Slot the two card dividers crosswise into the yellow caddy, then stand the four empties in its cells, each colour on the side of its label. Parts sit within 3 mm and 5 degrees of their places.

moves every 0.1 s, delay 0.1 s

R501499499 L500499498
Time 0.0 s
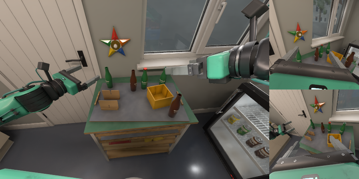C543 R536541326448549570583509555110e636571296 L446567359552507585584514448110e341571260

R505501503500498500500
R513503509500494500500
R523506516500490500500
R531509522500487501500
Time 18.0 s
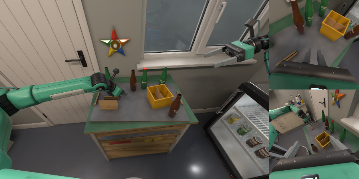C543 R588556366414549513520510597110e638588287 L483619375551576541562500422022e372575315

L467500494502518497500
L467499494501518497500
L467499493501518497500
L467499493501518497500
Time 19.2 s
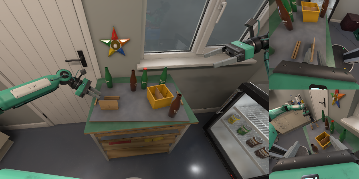C543 R588556367414549513520510597110e638588287 L445619369575566500500500400022e352574291

hold
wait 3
L502500499
hold
hold
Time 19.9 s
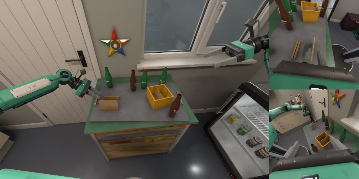C543 R588556367414549513520509597110e638588287 L446619369575566500500500400022e353574291

hold
L506509500
L513521500501500500500
L514528500
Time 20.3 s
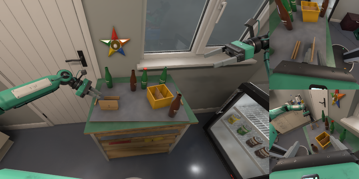C543 R588556367414549513520509597110e638588287 L447621369575566500500500400022e353574292

L511530500e509511510
L507525500e507508508
L503515499
L501507499
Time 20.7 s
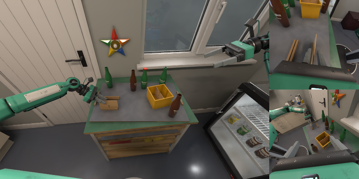C543 R588556367414549513520510597110e638588287 L452633369575566500500500400022e356579294

hold
hold
L500499499500500500478
hold
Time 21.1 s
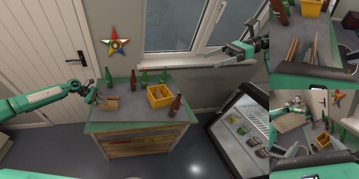C543 R588556367414549513520509597110e638587287 L452635369575566500500500400022e356579295

hold
hold
hold
hold
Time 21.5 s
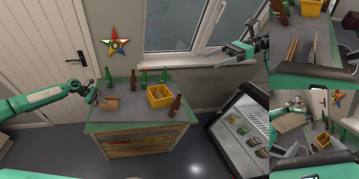C543 R588556367414549513520510597110e638587287 L452635369575566500500500400002e356579295

L500488499
L502476499
L514468501500499500500
L527465504500498500500
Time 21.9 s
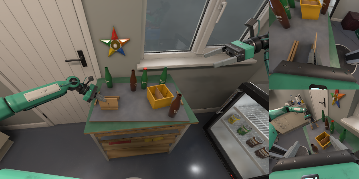C543 R588556367414549513520509597110e639588287 L455627370575566501501500400002e356577296

L537469507500497500500
L542477507500496500500
L545481508500496500500e522496528
L547483508501496500500e525494530
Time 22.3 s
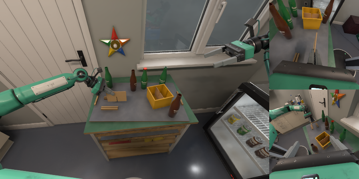C543 R588556367414549513520510597110e638588287 L472616373574567504506500400002e364575306

L547485508501496500500
L547486508500495500500
L547487508500495500500
L547487508501496500500
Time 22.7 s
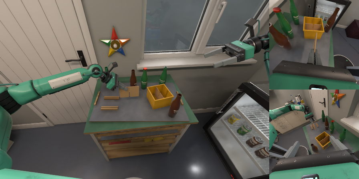C543 R588556366414549513520510597110e638587287 L491610377574567509512500401002e372573315

L547489508500496500500
L548489509500495499500
L547490509501495499500e537490523
L547490508501496500500e540489522
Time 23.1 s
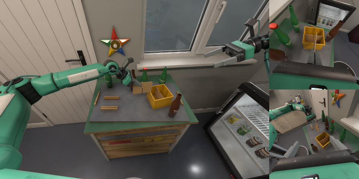C543 R588556366414549513520510597110e638587287 L515606381573566514519500402002e392569329

L547491508500496500500
L547494508500495500500
L543498508501496500500
L535502506501497500500
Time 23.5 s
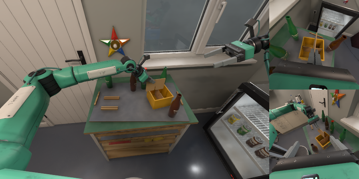C543 R588556366414549513520510597110e638588287 L536604385572567518525500403002e410567337

L521506504
L508508501500498499500
L501505499500499499500
hold
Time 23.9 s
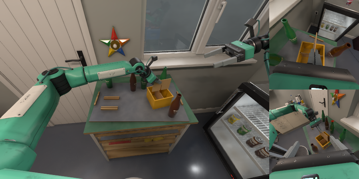C543 R588556366414549513520510597110e638588287 L542607386572566520527500404002e416568339

hold
hold
hold
hold
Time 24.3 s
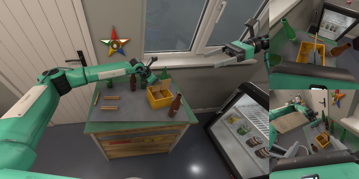C543 R588556366414548513520510597110e638588287 L542607386572567520527500404002e416568339

L497498499
hold
hold
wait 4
L499504499
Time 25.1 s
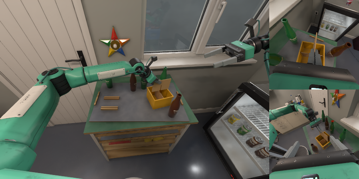C543 R588556366414549513520510597110e638588287 L542606386572567520527500404002e416568339

L499509500
L499510500
L498509500
L498508499
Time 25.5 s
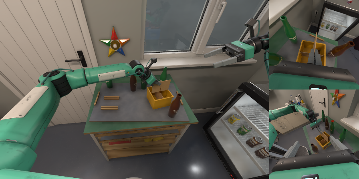C543 R588556366414549513520510597110e638588287 L542610387572567520527500404002e416570338

L499507499
L499504499
hold
hold
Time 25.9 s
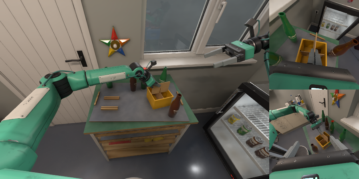C543 R588556366414549513520510597110e638588287 L542613387572566520527500404002e416572338

hold
L499508499
L499519499
L499528499
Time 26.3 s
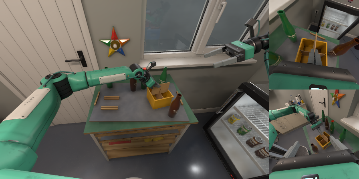C543 R588556366414549513520509597110e638588287 L542616387572567520527500404002e416573338

L499532499
L499530499e505514498
L499526499
L499519499
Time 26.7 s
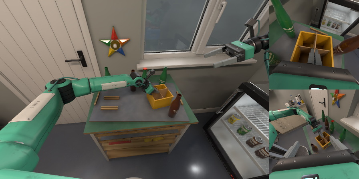C543 R588556366414549513520510597110e638588287 L542630387572566520527500404002e417579337

L499511499500500500514
L499504499
hold
hold
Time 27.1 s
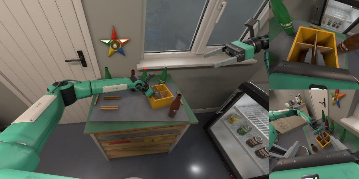C543 R588556366414549513520510597110e638588287 L542635387572567520527500404016e418582336

hold
hold
hold
hold
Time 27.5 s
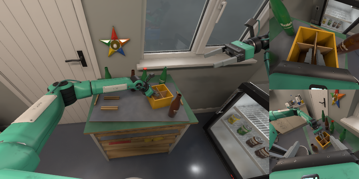C543 R588556366414549513520510597110e638588287 L542634387572567520527500404016e418582336

L496489498
L494477498500499500503
L494466502500497500500
L496461508500494499507
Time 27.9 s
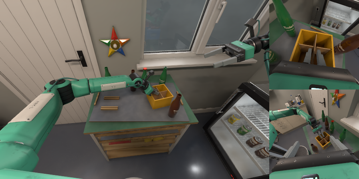C543 R588556366414549513520510597110e638588287 L541628387572567521528500404019e417580337

L504465519501489499500
L511473529501485498507
L515478533501484498500
L515480533501484498507
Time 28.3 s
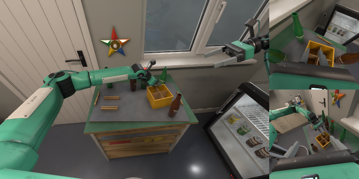C543 R588556366414549513520510597110e638588287 L544613399567565536547500412033e422570339

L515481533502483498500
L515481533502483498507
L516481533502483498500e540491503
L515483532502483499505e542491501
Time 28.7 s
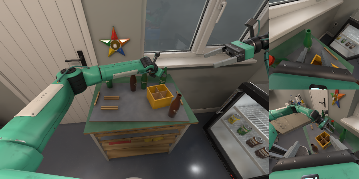C543 R588556366414549513520510597110e638588287 L552606414557562553568500427047e437567341

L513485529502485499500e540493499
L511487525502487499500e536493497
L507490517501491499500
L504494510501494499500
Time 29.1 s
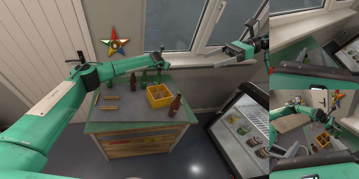C543 R588556366414549513520510597110e638587287 L557600425547561564581500441052e451563340

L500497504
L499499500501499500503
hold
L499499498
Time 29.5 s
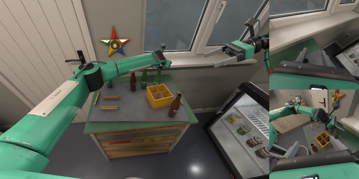C543 R588556366414549513520510597110e638587287 L557600427545560566582500443055e453562340

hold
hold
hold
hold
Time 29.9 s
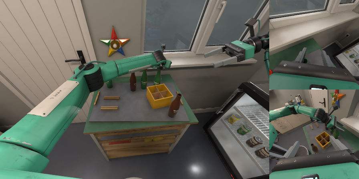C543 R588556366414549513520510597110e638587287 L558600426545560566582500443055e453562340

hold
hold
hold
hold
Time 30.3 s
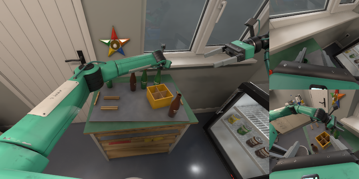C543 R588556366414549513520510597110e638587287 L557600426545560566582500443055e453562340

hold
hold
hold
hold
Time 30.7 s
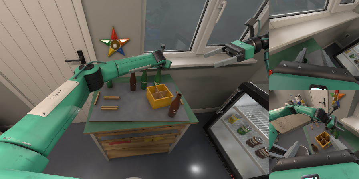C543 R588556366414549513520510597110e638587287 L557600426545560566582500443055e453562340

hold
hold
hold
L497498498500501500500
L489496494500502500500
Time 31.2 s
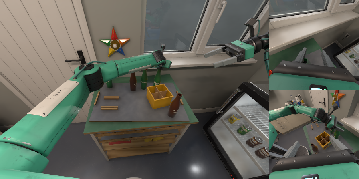C543 R588556366414549513520510597110e638587287 L557600426545560566582500443055e453562340

L480493489500504500500
L471493485499506500500
L468496484499507500500
L477502488500505500500
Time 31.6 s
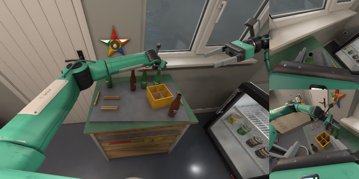C543 R588556366414548513520510597110e638587287 L548598422550560562578500438055e441562341

L489507493500503500500
L497506497
hold
hold
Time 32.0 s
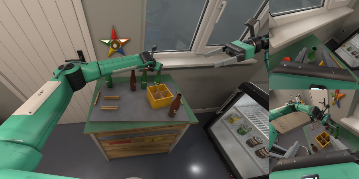C543 R588556366413548513520510597110e638587287 L544600420552561560576500435055e433563341

hold
hold
hold
hold
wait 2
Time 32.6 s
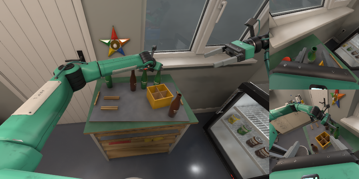C543 R588556366414549513520510597110e638587287 L544600420552561560576500435055e433563341

L503507503500500500494
L508516509500500499491
L512522512
L511523512
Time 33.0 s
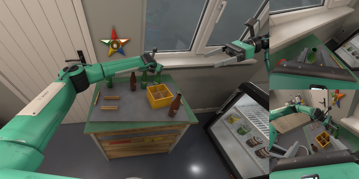C543 R588556366414549513520510597110e638587287 L547606424552560560576499434046e439567341

L508517509
L505510506
L501504502
hold
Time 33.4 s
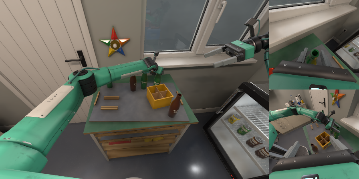C543 R588556366414549513520510597110e638587287 L550612427552560560576500435046e444570340

hold
L499499499500500500460
L499499499500500500460
L499499498500500500466
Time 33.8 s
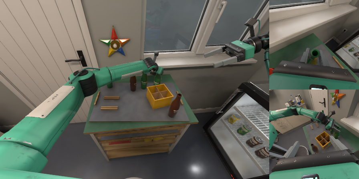C543 R588556366414549513520510597110e638587287 L550612427552560560576500434027e444570340

hold
hold
hold
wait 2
L499486498
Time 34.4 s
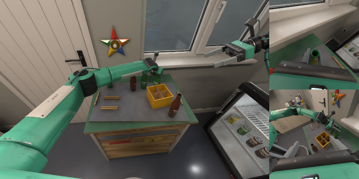C543 R588556366414549513520510597110e638587287 L550612427552560560576500435027e444570340

L499471498
L499455496
L499448492
L500445487e497470502
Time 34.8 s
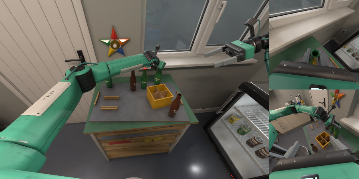C543 R588556366414548513520510597110e638587286 L550596425552561560576500435027e442562341

L502449480
L503460468
L504473458
L504489455500501500500
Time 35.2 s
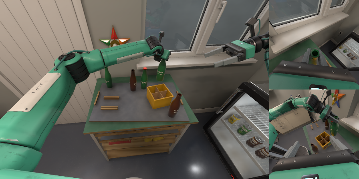C543 R588555366414548513520510597110e638587287 L552578413552561560576500435027e437551341

L504503459
L503512474
L501513489
L499508498
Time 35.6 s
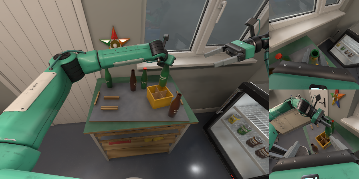C543 R588555366414548513520510597110e638587287 L554581401553561560575500434027e435551341

hold
hold
hold
L498504498
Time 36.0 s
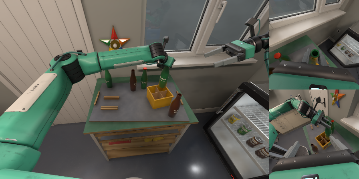C543 R588555366414549513520510597110e638587287 L554582401553561560575500434027e435553341

L498511498
L498517498
L499521498
L499529498e503517500
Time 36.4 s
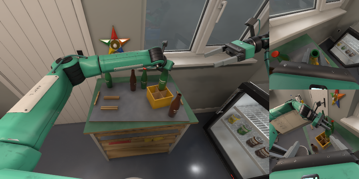C543 R588555366414549513520510597110e638587287 L554589401553561560575500434027e434556341

L499535499e502520499
L499535499e503520499
L499531498e504518499
L498521498
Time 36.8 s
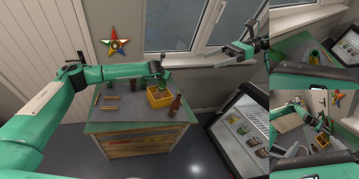C543 R588556366414549513520510597110e638587287 L554605401553561560575500434027e435564341

L498511499
hold
hold
L499498498
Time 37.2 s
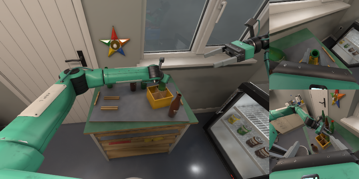C543 R588556366414549513520510597110e638588287 L554610401553561560575500434027e435568341

hold
L499499499
L499501499
L499503499
L499502499
